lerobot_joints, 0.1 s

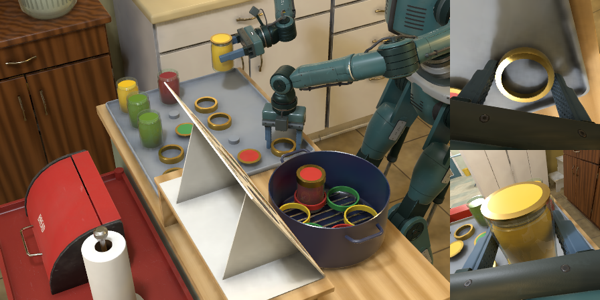R joints 73 54 -93 116 -9 -73 -82, 584 -243 163, 97 -16 -19, -17 -99 0, 67. L joints 94 14 -117 69 -77 67 103, 548 84 19, 1 1 -100, -78 63 0, 71. Torso joints 431. Base. Camera 1271 1411 1141, -31 -74 -60, -91 41 -5
{"right_j1.pos": 72.6, "right_j2.pos": 53.5, "right_j3.pos": -93.4, "right_j4.pos": 116.5, "right_j5.pos": -8.8, "right_j6.pos": -73.0, "right_j7.pos": -81.8, "right_grip.pos": 60, "left_j1.pos": 94.0, "left_j2.pos": 14.1, "left_j3.pos": -116.9, "left_j4.pos": 69.1, "left_j5.pos": -77.3, "left_j6.pos": 67.4, "left_j7.pos": 103.0, "left_grip.pos": 64, "t1.pos": 430.7, "forward.pos": 0.0, "left.pos": 0.0, "turn_left.pos": 0.0}

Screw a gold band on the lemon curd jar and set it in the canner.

{"right_j1.pos": 71.2, "right_j2.pos": 46.9, "right_j3.pos": -93.2, "right_j4.pos": 119.6, "right_j5.pos": -9.8, "right_j6.pos": -82.9, "right_j7.pos": -83.1, "right_grip.pos": 50, "left_j1.pos": 94.5, "left_j2.pos": 14.3, "left_j3.pos": -116.7, "left_j4.pos": 69.5, "left_j5.pos": -77.1, "left_j6.pos": 67.8, "left_j7.pos": 103.0, "left_grip.pos": 53, "t1.pos": 430.9, "forward.pos": 0.0, "left.pos": 0.0, "turn_left.pos": 0.0}
